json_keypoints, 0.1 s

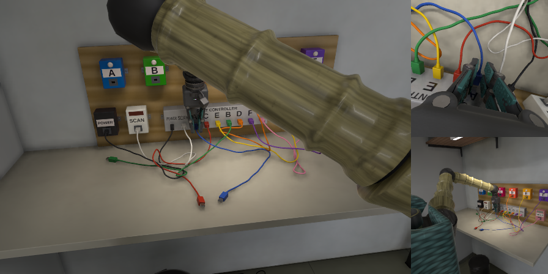R 484 -917 101, 3 -15 -99, 98 19 0, 16. Base. Camera 386 39 527, 6 -89 -44, -100 -6 -3
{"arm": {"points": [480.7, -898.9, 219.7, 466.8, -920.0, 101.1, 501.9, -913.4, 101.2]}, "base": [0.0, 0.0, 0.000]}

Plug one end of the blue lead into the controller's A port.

{"arm": {"points": [480.6, -902.1, 219.9, 474.5, -922.3, 101.3, 494.4, -918.6, 101.4]}}
